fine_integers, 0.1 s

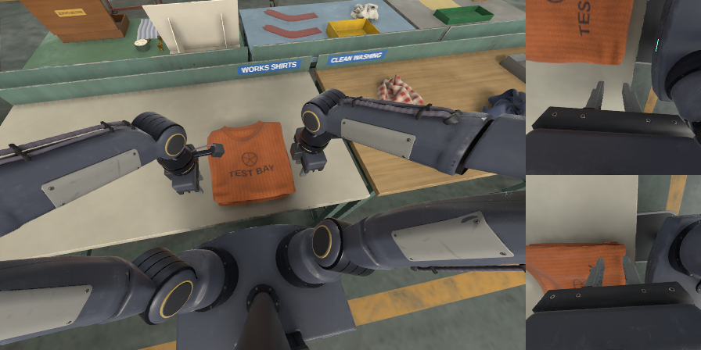R 298 -178 193, 5 0 -100, -100 -1 -5, 32. L 295 129 192, 5 -1 -100, -100 0 -5, 32. Base. Camera 36 -12 671, 47 -8 -88, -18 -98 0
29843,-17770,19286,-22080,21836,-537,3230,29496,12922,19185,-21957,22036,-624,3203,0,0,0

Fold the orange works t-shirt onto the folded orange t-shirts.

29868,-18027,19430,-22122,21911,-411,3230,29620,13150,19343,-22013,22084,-352,3203,3,-14,-1
